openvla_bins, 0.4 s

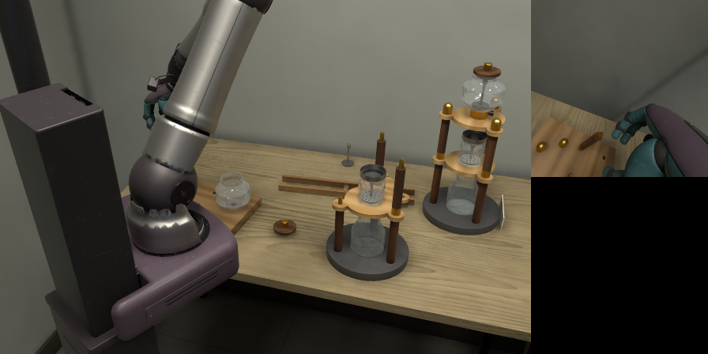R -261 -121 1374, 3 85 52, -81 -28 51, 38, tips 15 20 124, 24 73 126, 6 73 125, -10 40 66, -21 39 59. Base. Camera 848, -3 -85 -52

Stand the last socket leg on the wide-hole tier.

102 154 159 127 123 126 101 128 128 128 128 128 128 128 128 128 128 128 128 128 128 128 128 128 128
